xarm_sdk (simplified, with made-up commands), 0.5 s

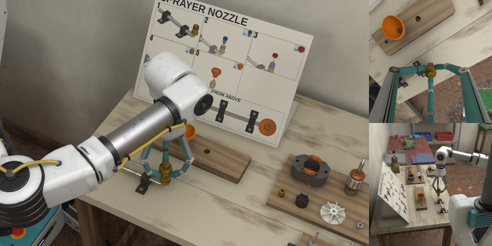R 542 19 78, 0 0 -100, 45 -89 0, 24, tips 0 -18 198, 16 9 199, -16 10 199. Camera 890 -743 1123, -26 64 -73, 91 42 5
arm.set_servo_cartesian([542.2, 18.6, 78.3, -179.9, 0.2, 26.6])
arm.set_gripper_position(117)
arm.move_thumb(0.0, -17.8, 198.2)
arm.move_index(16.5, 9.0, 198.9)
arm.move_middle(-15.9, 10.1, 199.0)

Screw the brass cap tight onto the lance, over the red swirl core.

arm.set_servo_cartesian([541.5, 17.9, 78.0, -180.3, 0.4, -47.5])
arm.set_gripper_position(44)
arm.move_thumb(0.0, -2.0, 192.8)
arm.move_index(-6.5, -0.8, 190.2)
arm.move_middle(5.3, -5.8, 189.5)
